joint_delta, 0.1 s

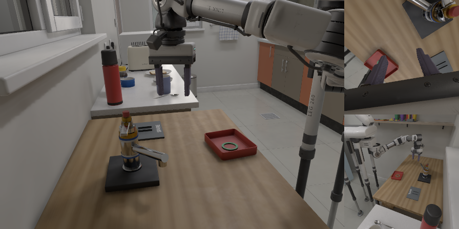R joints -33 109 75 93 70 103 66, 721 -143 231, 0 0 -100, 76 -65 0, 60. Torso joints 614. Base. Camera 1010 450 413, -40 -85 -35, -89 44 -5

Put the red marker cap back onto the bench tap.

done
